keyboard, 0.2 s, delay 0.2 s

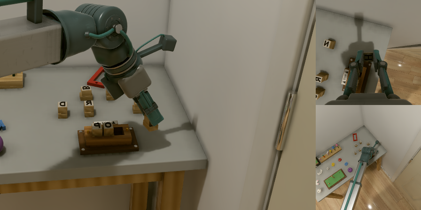R 26 525 827, 43 87 24, 48 0 -88, 21. Camera 605, 4 52 85, 100 -7 0

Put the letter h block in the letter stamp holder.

> a18 f3 w2 e5 l1 x10
